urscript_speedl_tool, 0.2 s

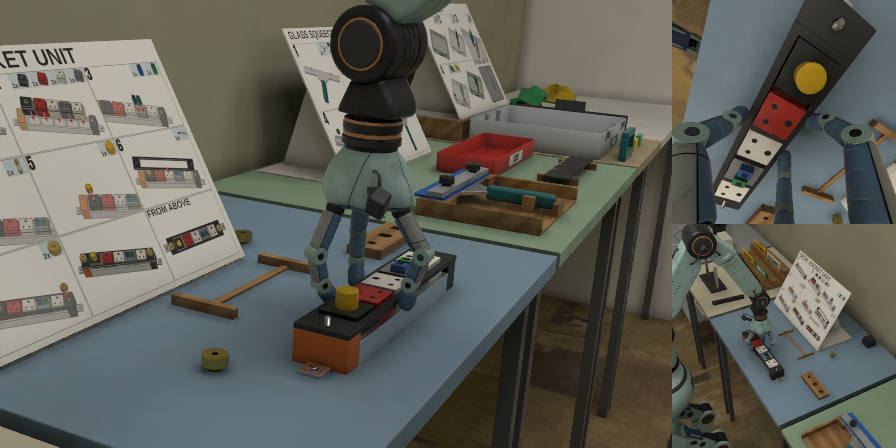R 43 303 863, -1 100 2, -90 -2 44, 64, tips 0 -52 147, 30 18 147, -29 17 147. Base. Camera 1145, 2 26 96, 100 -6 0

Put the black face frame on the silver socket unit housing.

speedl(in_tool([0.000, 0.000, 0.000, 0.00, 0.00, 0.00]), a=5)
rq_move(113)
set_thumb([0.000, -0.099, -0.002])
set_index([0.053, 0.047, 0.009])
set_middle([-0.053, 0.048, 0.009])
set_base([0.000, 0.000, 0.00])
